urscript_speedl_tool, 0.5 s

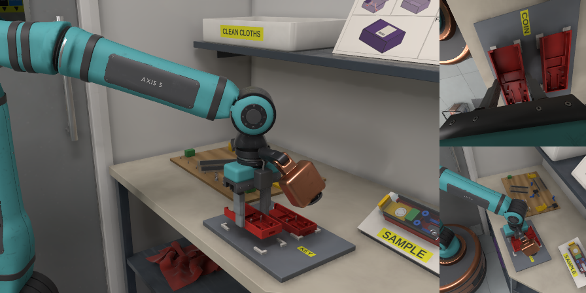R 60 425 840, 0 100 0, 84 0 55, 51. Camera 482, -1 31 95, 100 2 0

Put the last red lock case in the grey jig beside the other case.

speedl(in_tool([-0.002, 0.000, 0.013, 0.01, 0.05, -0.02]), a=5)
rq_move(150)
